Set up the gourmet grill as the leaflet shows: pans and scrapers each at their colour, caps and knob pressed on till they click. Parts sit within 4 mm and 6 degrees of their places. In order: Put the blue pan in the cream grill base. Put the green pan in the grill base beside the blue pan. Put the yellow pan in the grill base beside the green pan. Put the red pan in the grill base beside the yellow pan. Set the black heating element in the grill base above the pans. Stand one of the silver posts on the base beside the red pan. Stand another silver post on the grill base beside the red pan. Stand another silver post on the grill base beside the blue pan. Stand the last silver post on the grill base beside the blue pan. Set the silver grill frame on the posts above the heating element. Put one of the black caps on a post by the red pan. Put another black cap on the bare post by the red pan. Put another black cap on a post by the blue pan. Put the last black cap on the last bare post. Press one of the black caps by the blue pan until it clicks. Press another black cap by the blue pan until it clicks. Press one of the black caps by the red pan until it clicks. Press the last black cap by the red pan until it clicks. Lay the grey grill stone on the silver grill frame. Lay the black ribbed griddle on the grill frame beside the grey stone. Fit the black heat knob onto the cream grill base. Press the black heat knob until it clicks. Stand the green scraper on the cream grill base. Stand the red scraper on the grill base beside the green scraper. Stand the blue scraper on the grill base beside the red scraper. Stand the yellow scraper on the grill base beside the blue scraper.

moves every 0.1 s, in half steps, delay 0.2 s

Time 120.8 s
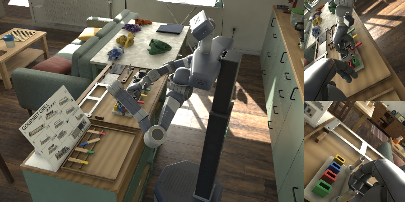C534 R472748629490600502404490525036t515521624i524572625m506572626r490540566l479539560e535720691 L467720560501600500485500401066t515494625i524412626m506413625r490460566l479461559e508709492

R491474577e536492546
R487496599e557502554
R487502607e564502551
R488504605e562502544
R488504602e557500537
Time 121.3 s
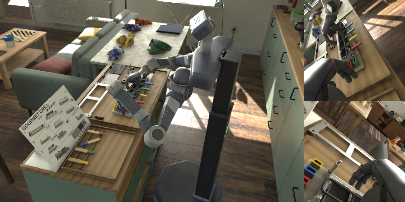C534 R469739648490600502404490525036t515521624i524572625m506572626r490540566l479539560e545717703 L467720560501600500485500401066t515494625i524412626m506413625r490460566l479461559e508708492

R486502601500500500500e554498531
R486502601e547496527
R488504602e542494523
R488504602500500500500
R488502602
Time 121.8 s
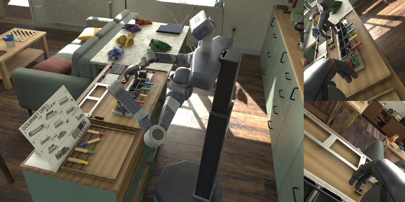C534 R465740673491600502404490524036t515521624i524572625m506572626r490540566l479539560e557717710 L467720560501600500485500401066t515494625i524412626m506413625r490460566l479461559e508709492

R488504602
R486504601e516486512
R486502601e509482511
R488502602e503482510
R488504602
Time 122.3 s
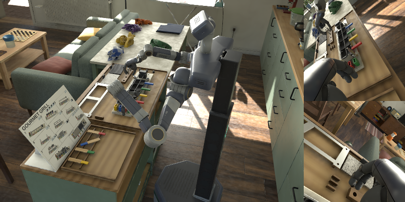C534 R461741704491600501403491524036t515521624i524572625m506572626r490540566l479539560e565713715 L467720560501600500485500401066t515494625i524412626m506413625r490460566l479461559e508709492

R486502601
R486502598
R487502597503500500500
R488504595
R491512577
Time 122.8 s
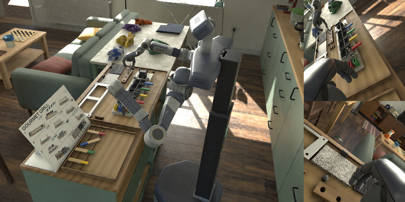C534 R456743733491600501403491524036t515521624i524573625m506572626r490540566l479539560e562709716 L467720560501600500485500401066t515494625i524412626m506413625r490460566l479461559e508709492

R496526546500500500500
R500526520
hold
R503500500
R503498500
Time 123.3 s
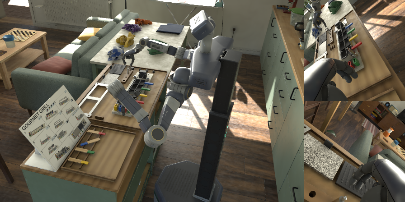C534 R454748747492600501403491524036t515521624i524573625m506572626r490540566l479539560e557708715 L467720560501600500485500401066t515494625i524412626m506413625r490460566l479461559e508709492

hold
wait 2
R502498497
R501498496
Re499494502
hold
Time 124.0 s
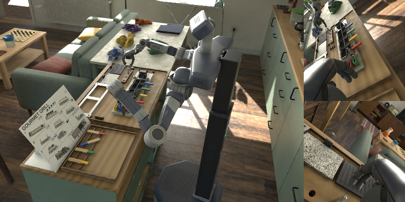C534 R454747747491600502403491524036t515521624i524573625m506572626r490540566l479539560e557708715 L467720560501600500485500401066t515494625i524412626m506413625r490460566l479461559e508709492

hold
R503514500t500504500i500497500m501495500
R503528500t500505500i500496500
R502536497t500505500m500495500
R502536497t500504500i500496500m500497500
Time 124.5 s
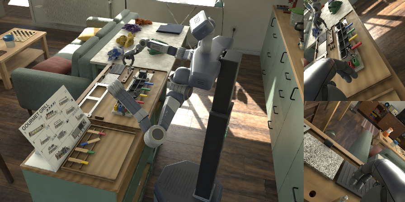C534 R454750747492600502403491524032t515523624i524571625m506570626r490540566l479539560e557708715 L467720560501600500485500401066t515494625i524412626m506413625r490460566l479461559e508709492

R503532500t499500500i500501500
R503524500t500505499i499498500m500497499r500500499l500500499
R501514498t500501500i500498500m500499500r500500501l501500500
Rt500504499i500498500m500498499r499500500
R503498500t501508498i500496499m500496498r500500498l500500498
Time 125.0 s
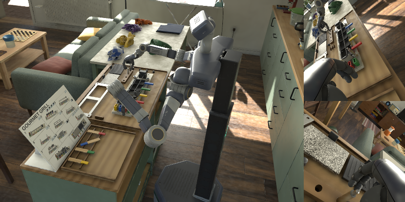C534 R454758747491600502403491524023t515529624i523568625m506565625r490540565l479539559e557712713 L467720560501600500485500401066t515494625i524412626m506413625r490460566l479461559e508709492

Rt500499500i500499500m500501500r500500501l499500500
Rt500500501i500497501m500497501r500500501l500500501
Rt499499502i500498501
Rt500502501i500496500m500496500
Rt500504500i500494500m500495500
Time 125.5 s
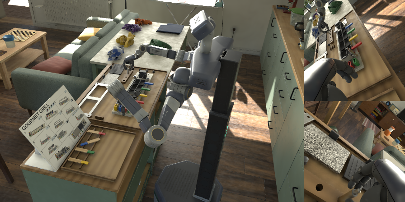C534 R454759747491600502403491524018t515531624i524564626m506563625r490540566l478539560e557712713 L467720560501600500485500401066t515494625i524412626m506413625r490460566l479461559e508709492

Rt500506500i500494500m500495500
Ri500495500m500495500
Rt500500499m500495500
Rt500504498i499497499m500498499
Rt501510497i499495498m500497498r500500498l500500498
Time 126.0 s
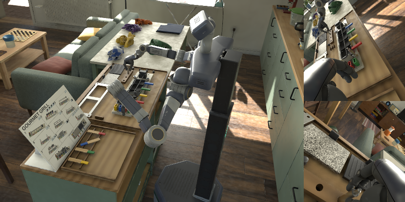C534 R454759747491600502403491524008t515535625i524558626m506557626r490540566l479539560e557712713 L467720560501600500485500401066t515494625i524412626m506413625r490460566l479461559e508709492

Rt502517495i499493497m499496497r500500497l501500497
Rm499495497
Ri498491497r500500497l501501497
Ri497490496r500500497
Rt501512496i497489496m500497499l500500498
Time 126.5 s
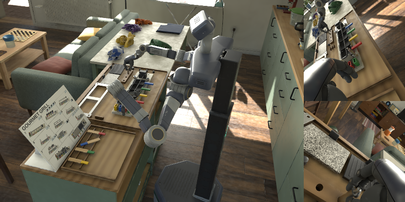C534 R454759747491600502403491524003t515538624i525559626m506554624r490540564l479539557e557712713 L467720560501600500485500401066t515494625i524412626m506413625r490460566l479461559e508709492

Rr500500497l500500498
R501494498
R501476498m500498499r500501497l500501498
R504456498
R511438491r500501498l500501498e510474517
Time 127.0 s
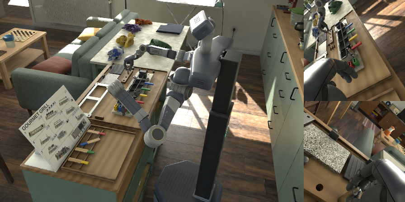C534 R454758747491600502403491524003t515538624i524559626m506553624r490540560l479540554e557712713 L467720560501600500485500401066t515494625i524412626m506413625r490460566l479461559e508709492

R520430480
R539446456
R556468437i498488496r500501499l500501499
R559482432
R556492437e553520501
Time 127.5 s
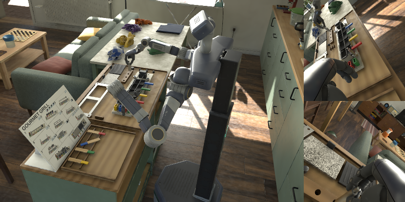C534 R460743740491600502403491524003t515538624i524559626m506553624r490541557l478541552e567710717 L467720560501600500485500401066t515494625i524412626m506413625r490460566l479461559e508709492

R536514457t503513495r500501499e534518497
R517530480e515518493
R505522494
hold
hold
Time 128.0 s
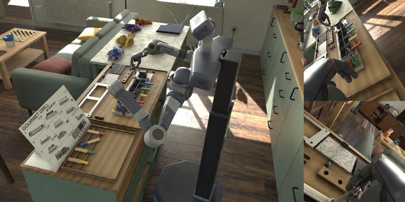C534 R470745728491600502403491524003t514538624i525558626m506553624r490542556l478542551e576715717 L467720560501600500485500401066t515494625i524412626m506413625r490460566l479461559e508709492

R503498500
hold
R503502500498500503500i496488496m500499500
R502506497495500506500
R502510497
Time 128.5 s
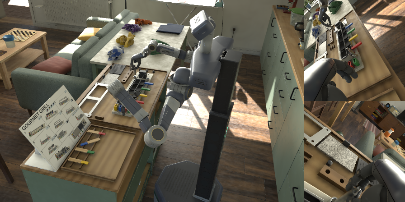C534 R470746728491600501403491524003t514538624i525558626m506553624r490543556l478542551e576716716 L467720560501600500485500401066t515494625i524412626m506413625r490460566l479461559e508709492

R503514500498500503500
R503518500
R503520500
R503522500
R503520500
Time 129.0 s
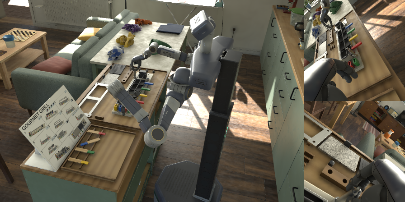C534 R470750728488599499404488525003t514538624i524558626m506554624r490543556l478542551e578719714 L467720560501600500485500401066t515494625i524412626m506413625r490460566l479461559e508709492

R503512500
Rt504512496i497487495
hold
hold
Rt502506498i499494498m500499500
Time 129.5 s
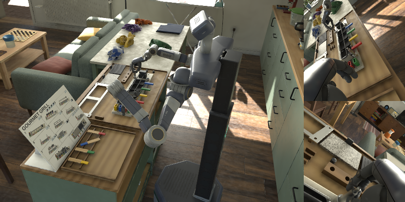C534 R470753728488599499404488525003t515538624i524558626m506554624r490543556l478542551e578721713 L467720560501600500485500401066t515494625i524412626m506413625r490460566l479461559e508709492

Rt499500500i501500500m500501500
Rt500499500i500502500m500502500
Rt500497500i499503500m500503500
Rt500496500i499503500m500504500
Rt500492500i499507499m500510500r500499502l500499501
Rt500487500i500512499m500516501r500497503l501498505
Ri500510499r500498506l500499503
Rm501508501r500499504l501499506
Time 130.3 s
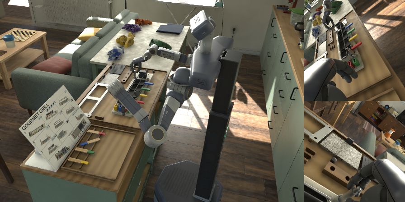C534 R470753728488599499404489525017t514531624i524565626m505561624r490542557l478541552e578721713 L467720560501600500485500401066t515494625i524412626m506413625r490460566l479461559e508709492

Rt501497500i500501500r500500503
Rr500500502l501499504
Rr500500502
Rr500500502
R502498501r500500502
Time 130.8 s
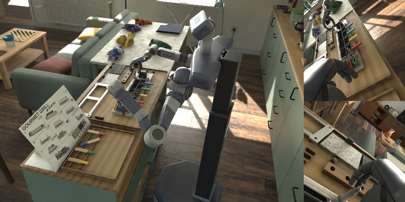C534 R470753728488599499404488525036t515521624i524573625m506572625r490540563l479540559e578721713 L467720560501600500485500401066t515494625i524412626m506413625r490460566l479461559e508709492

R502486501r500500502
R501466498
R500448500
R500432507502502501500e492464519
R494442523500512500500e484462518
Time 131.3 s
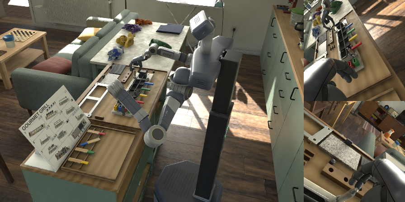C534 R470749728488599499404488525036t515521624i524572625m506572625r490540566l479539559e577718715 L467720560501600500485500401066t515494625i524412626m506413625r490460566l479461559e508709492

R483472547501524498500e472470512
R477498562501530498500e462478505
R475506568501532498500
R476508567502532497500
R476508567502532497500
